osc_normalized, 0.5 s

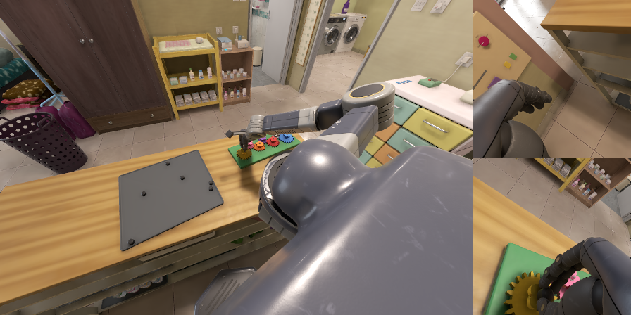R 422 -519 868, 0 0 -100, 79 -61 0, 10, tips 16 33 124, 24 57 126, 7 59 125, -10 43 56, -22 42 51. L 331 410 875, 0 0 -100, -87 -50 0, 96, tips 15 12 123, 21 -106 124, 4 -106 125, -13 -107 122, -28 -104 102. Base. Head -50 48. Camera 83 -61 1421, 43 -51 -74, -76 -65 0

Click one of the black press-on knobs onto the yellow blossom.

[-0.008, 0.006, -0.041, 0.000, 0.000, 0.000, 1.00, 0.004, 0.053, -0.023, -0.004, -0.029, -0.014, -0.003, -0.021, -0.014, 0.003, 0.003, -0.002, 0.000, 0.000, 0.000, 0.000, 0.003, -0.001, 0.000, 0.000, 0.000, -1.00, 0.000, 0.000, 0.000, 0.000, 0.000, 0.000, 0.000, 0.000, 0.000, 0.000, 0.000, 0.000, 0.000, 0.000, 0.000, 0.000, 0.000, 0.000, 0.000, 0.000]
